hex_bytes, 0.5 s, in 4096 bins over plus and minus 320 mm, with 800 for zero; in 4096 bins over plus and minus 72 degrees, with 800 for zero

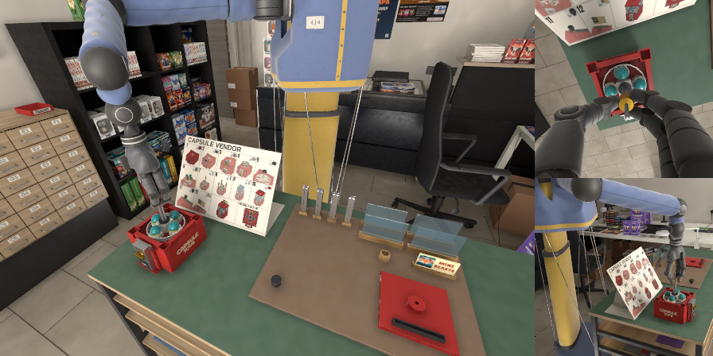R -345 439 578, 2 100 0, 71 -1 -71, 13, tips 0 -18 176, 15 18 177, -15 16 177. Base. Camera 650, -1 55 84, 100 2 0

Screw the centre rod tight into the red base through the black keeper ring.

8118048017E97EBDBEFFF800800800800800800800800800800800800
